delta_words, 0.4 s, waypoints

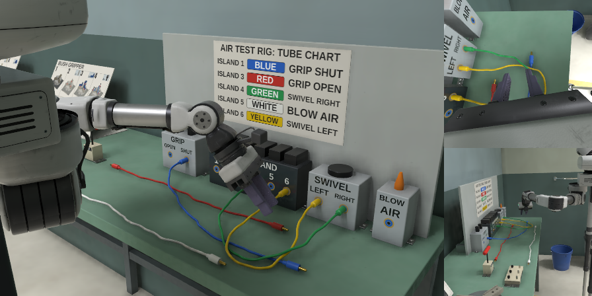R 95 408 817, 58 79 -21, -36 1 -93, 32. Base. Camera 521, 0 33 95, 100 1 0

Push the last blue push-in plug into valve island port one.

R right 30 down 60 near 48 cw 11 B500500500
